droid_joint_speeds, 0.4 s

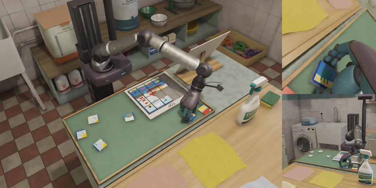R joints -33 62 -25 40 -16 83 95, 704 159 28, 0 -2 -100, 30 -96 2, 55, tips 15 12 124, 24 82 125, 6 82 125, -10 41 66, -22 39 59. Torso joints 511. Base. Camera 1216 -446 950, -60 37 -70, 57 82 -5

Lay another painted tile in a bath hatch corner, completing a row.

[0.00, 0.01, 0.00, -0.01, 0.00, 0.00, 0.00, 0.66, 0.002, 0.017, -0.001, -0.002, -0.003, 0.001, 0.000, -0.004, -0.001, 0.000, 0.000, -0.003, -0.002, 0.000, -0.004, 0.000, 0.000, 0.000, 0.000]
